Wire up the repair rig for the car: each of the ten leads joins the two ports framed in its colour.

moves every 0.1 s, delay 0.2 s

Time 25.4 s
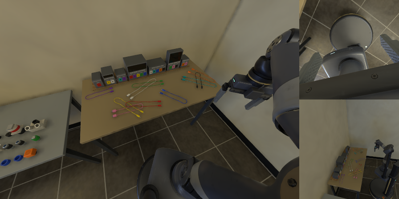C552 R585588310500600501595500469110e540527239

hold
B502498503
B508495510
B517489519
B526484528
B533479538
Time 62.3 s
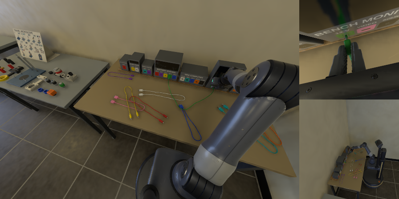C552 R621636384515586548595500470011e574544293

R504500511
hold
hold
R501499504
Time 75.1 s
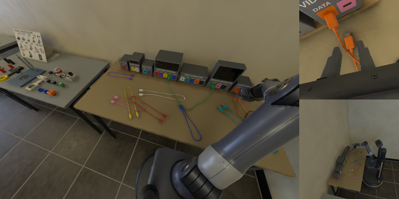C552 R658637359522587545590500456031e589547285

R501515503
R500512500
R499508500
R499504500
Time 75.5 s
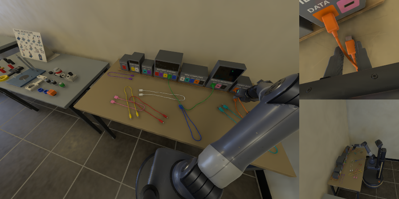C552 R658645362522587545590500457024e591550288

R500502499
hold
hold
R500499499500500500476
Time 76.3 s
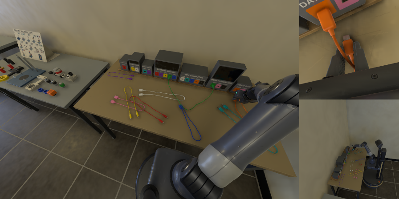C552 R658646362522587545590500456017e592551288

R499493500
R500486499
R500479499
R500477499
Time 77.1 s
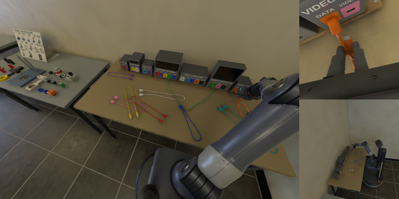C552 R658637362522587545590500457017e589548286

R496491497
R492482495
R486470491
R480461489501499501500
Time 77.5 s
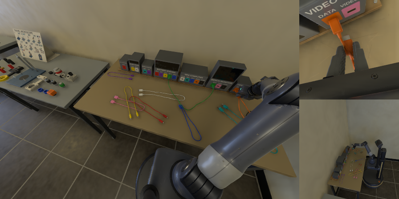C552 R656632360522587545590499456017e587546284

R472452488501498501500
R464448488500497500500
R455450492500496500500
R448456496
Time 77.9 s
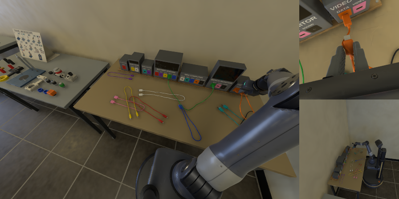C552 R644614356522587545591499458017e576537276

R443468503500497501500
R440479509500496501500
R437491514501496502500
R437500516501497502500
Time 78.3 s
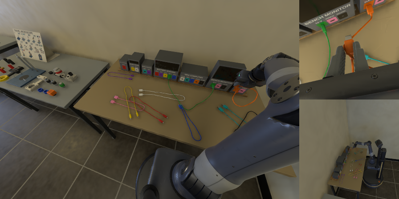C552 R624604358521587546592498461017e561530268

R438510516500496501500
R441518516500496501500
R450530513500497501500
R460541513500497501500
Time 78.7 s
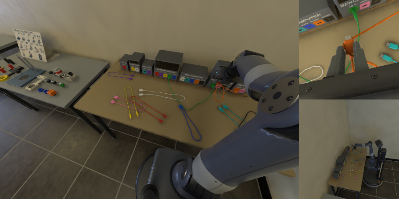C552 R596609366518587547594499466017e554529266

R475546521500497501500
R489544531500497501500
R501537538
R509527538501498500500
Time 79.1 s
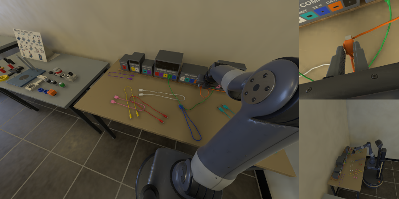C552 R587626375516587547595500469017e556532279

R510516531
R508507521
R504502511
hold
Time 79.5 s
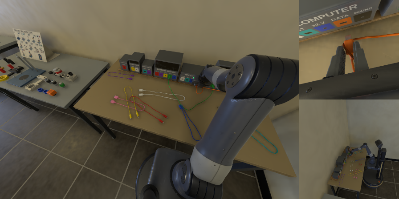C552 R590635389515587547595500470017e560540292

hold
hold
R502499503500501500500
R503499506499502500500
R502499506
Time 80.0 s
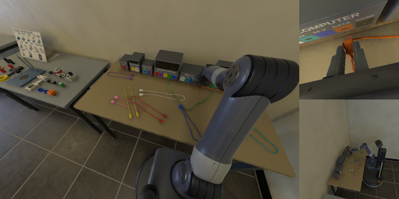C552 R591635390515587548595500470017e560541294

R502499504
R502500504
R502499505
R502499508501500500500
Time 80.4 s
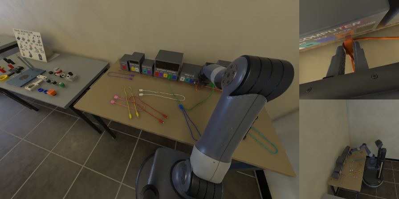C552 R592635392516587546595500469017e561542296

R504499512503500500500
R504499514
R503501514
hold
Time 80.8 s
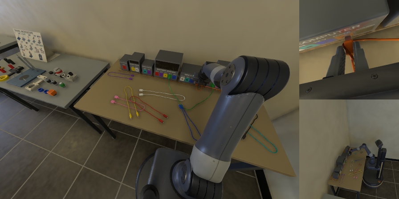C552 R593634395515587546595500468018e561543298

hold
R500499499
R499499496501500500500
R498499494
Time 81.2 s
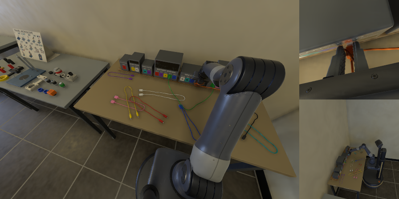C552 R593635396515587547595500468017e561544298

R498499494
hold
hold
hold
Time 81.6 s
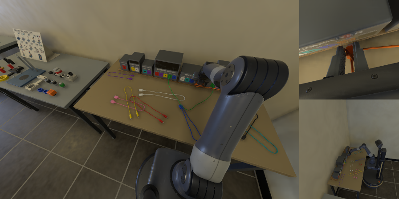C552 R592635394516587547595500468017e561543297

R500499499500500500510
R500499499500500500509
hold
hold
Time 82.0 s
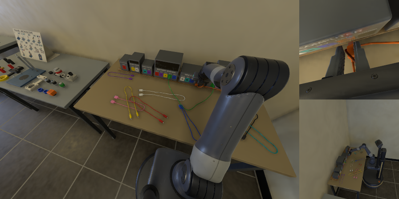C552 R592635394516587547595500468026e561543297

R500496497
R499489494
R493484489500499500500
R485482483500497500500
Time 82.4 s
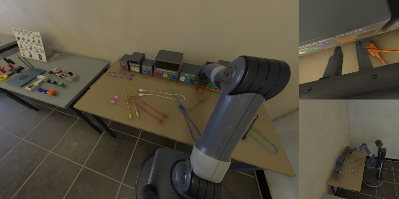C552 R592632393515587547595500469026e561542295

R471485484500490500500
R456492490500481500500
R447497496500475500505
R445498498500472500500
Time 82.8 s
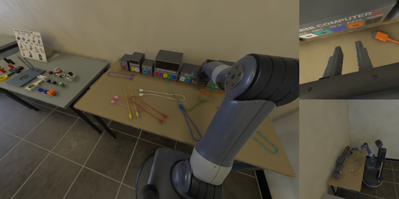C552 R580627388508587549599500483026e556537288

R446499499500470501500
R447500499499470501500
R446500499500470501500
R446500499500471501500
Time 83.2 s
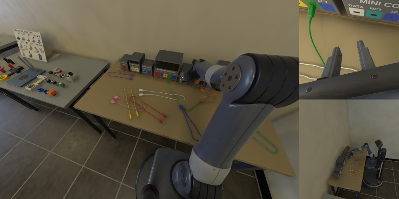C552 R556627388487587548596500526031e552536287

R447499498500471500500
R447499498500470500500
R448499497500470501500
R448500497500470501500
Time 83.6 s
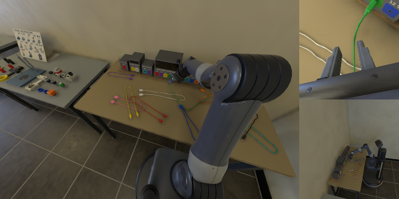C552 R530627387466587536572500570031e548537291

R449500497500471501500
R449500496500471501500
R449501496500471501500
R450504496500471501500
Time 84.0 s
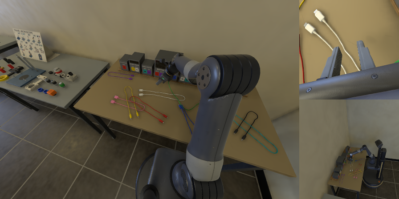C552 R510627386454587520540500592031e542542298

R453510496500474501500
R459516497500480500500
R470518497500487500500
R482517498500494501500
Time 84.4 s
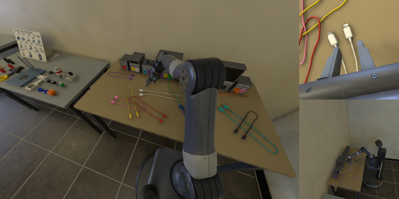C552 R489631385450587501503500600031e534550307

R492511499
R498504499
hold
R501499499
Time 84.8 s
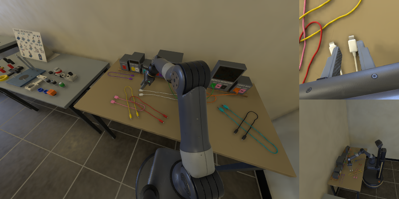C552 R484637385450586498497500600031e531553310

hold
hold
hold
R502499499
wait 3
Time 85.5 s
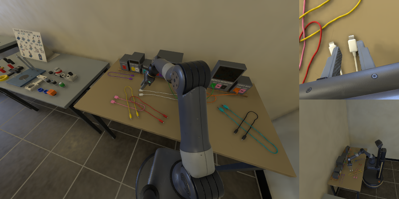C552 R484637385450586498497500600031e531553310

R499507501501504500500
R497515502501507499500
R497518501500505499500
R498516500500502500500
R499512499
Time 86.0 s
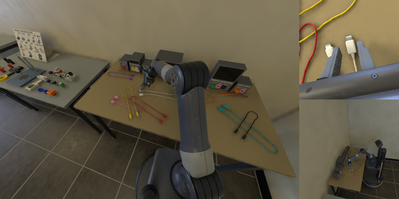C552 R483642386451587502504500600031e530554311

R500508498
hold
R501501499
hold
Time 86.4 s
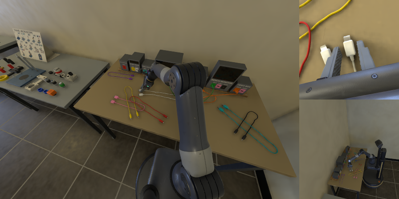C552 R483647386450587502504500600031e530556312

R500499499500500500469
hold
hold
R501499499
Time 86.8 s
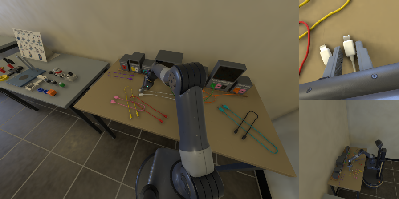C552 R483647386450587502504500600017e530556312

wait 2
R501496499
R501490499
R500482499
R500476499
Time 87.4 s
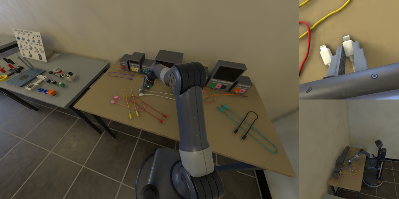C552 R483645386450587502504500600017e530555312

R500480499
R501489500
hold
hold
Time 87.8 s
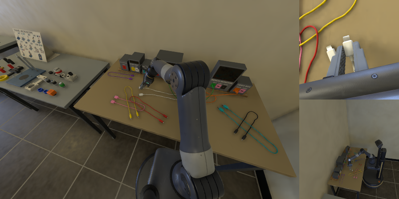C552 R483638386450587502504500600017e530553310

hold
R501492499
R505484498500502500500
R516479497500509500500
